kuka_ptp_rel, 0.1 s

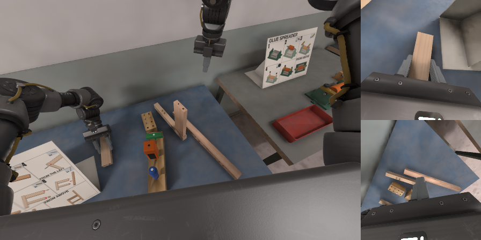R joints 121 14 -125 79 -70 35 -3, 605 -188 317, 0 0 -100, -43 -90 0, 0. L joints 83 26 -136 64 -74 50 133, 415 341 24, -68 -18 -71, -25 97 0, 44. Torso joints 733. Base. Camera 121 -10 657, 55 -8 -83, -14 -99 0

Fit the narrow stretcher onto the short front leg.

L: PTP_REL {A1 2.09, A2 1.50, A3 2.10, A4 3.29, A5 0.12, A6 -1.14, A7 -0.25}
L: GRIP(33.6)
